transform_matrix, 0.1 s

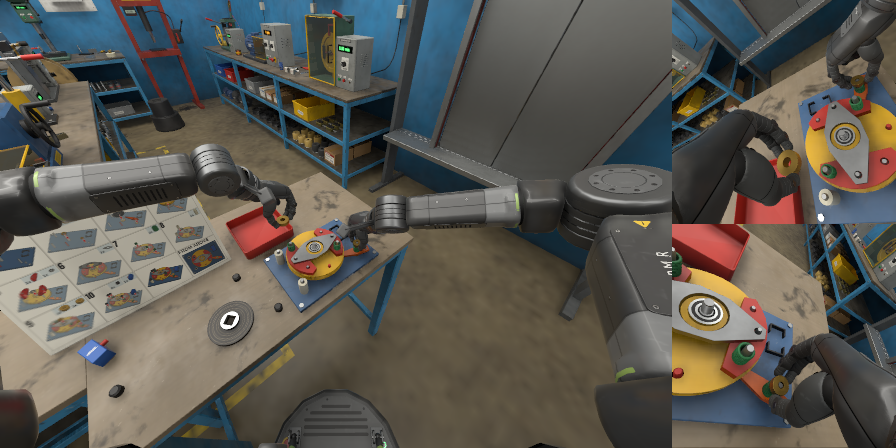R 504 -66 66, -1 -1 -100, 93 37 -1, 21, tips 15 29 124, 24 66 125, 6 65 124, -10 42 57, -22 42 51. L 500 142 167, 0 0 -100, -83 56 0, 27, tips 15 -26 124, 24 -69 125, 6 -67 125, -10 -43 56, -22 -42 51. Base. Head 0 45. Camera 74 0 578, 70 0 -71, 0 -100 0
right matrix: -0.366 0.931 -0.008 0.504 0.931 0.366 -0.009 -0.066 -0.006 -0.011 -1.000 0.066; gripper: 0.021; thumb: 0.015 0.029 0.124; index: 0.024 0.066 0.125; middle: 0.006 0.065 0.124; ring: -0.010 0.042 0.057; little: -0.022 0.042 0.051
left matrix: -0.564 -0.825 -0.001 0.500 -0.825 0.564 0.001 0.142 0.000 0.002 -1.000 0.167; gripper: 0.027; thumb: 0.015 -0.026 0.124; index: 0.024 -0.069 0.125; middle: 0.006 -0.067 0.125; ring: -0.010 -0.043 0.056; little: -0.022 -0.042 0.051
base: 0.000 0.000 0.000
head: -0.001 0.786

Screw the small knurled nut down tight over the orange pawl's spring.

right matrix: -0.642 0.766 -0.007 0.504 0.767 0.642 -0.003 -0.066 0.002 -0.007 -1.000 0.066; gripper: 0.018; thumb: 0.013 0.032 0.123; index: 0.024 0.065 0.125; ring: -0.010 0.041 0.056
left matrix: -0.564 -0.826 -0.002 0.500 -0.826 0.564 0.000 0.142 0.001 0.002 -1.000 0.166; gripper: 0.012; thumb: 0.016 -0.040 0.120; index: 0.023 -0.062 0.123; middle: 0.006 -0.061 0.123; ring: -0.011 -0.043 0.056; little: -0.021 -0.041 0.052
